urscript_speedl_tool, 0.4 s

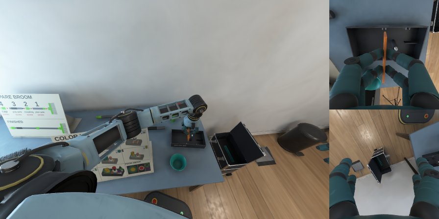R 507 305 90, 0 100 0, -95 0 31, 112, tips 19 -66 131, 19 66 131, -19 66 131, -19 -66 131. L 143 568 340, 0 100 0, 100 0 -8, 0, tips 19 8 130, 19 -7 130, -19 -8 130, -19 7 130. Base. Head 18 48. Camera 1499, 0 74 67, 100 0 0

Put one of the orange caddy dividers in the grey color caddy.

speedl(in_tool([0.000, -0.001, 0.000, 0.00, 0.00, 0.00]), a=5) # right
rq_move(0) # right
set_thumb([0.000, 0.000, 0.000]) # right
set_index([0.000, 0.000, 0.000]) # right
set_middle([0.000, 0.000, 0.000]) # right
set_ring([0.000, 0.000, 0.000]) # right
speedl(in_tool([0.004, 0.002, 0.064, -0.02, 0.00, -0.09]), a=5) # left
rq_move(255) # left
set_thumb([0.000, 0.000, 0.000]) # left
set_index([0.000, 0.000, 0.000]) # left
set_middle([0.000, 0.000, 0.000]) # left
set_ring([0.000, 0.000, 0.000]) # left
set_base([0.000, 0.000, 0.000])
set_head([0.00, 0.00])
